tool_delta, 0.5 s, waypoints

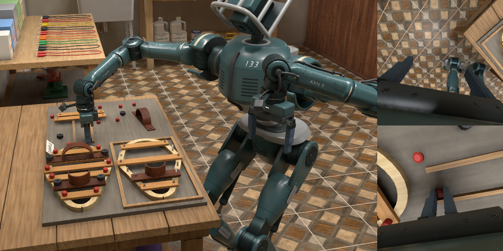R -389 825 1721, 0 100 -1, -25 0 97, 15. L 222 581 1200, 0 100 0, -69 0 72, 110. Base. Camera 855, 0 41 91, 100 0 0

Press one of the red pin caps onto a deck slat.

R496485460500500500486 L500500500500500500500 B499499500
